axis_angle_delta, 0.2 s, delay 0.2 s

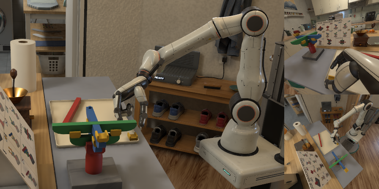R 545 -35 70, 9 66 -74, 99 -14 0, 28, tips 22 32 177, 22 101 178, 9 61 105, -14 57 94, -30 55 85. Base. Camera 1127 1222 709, -41 -84 -35, -91 41 7

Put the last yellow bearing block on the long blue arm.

position: -0.1 0.1 -0.9; rotation: -0.90 0.34 -0.28 0.1; gripper: 2.8; thumb: 0.0 0.0 0.0; index: 0.0 0.0 0.0; middle: 0.0 0.1 0.0; ring: 0.0 0.0 0.0; little: 0.0 0.1 -0.1
base: 0.0 0.0 0.0
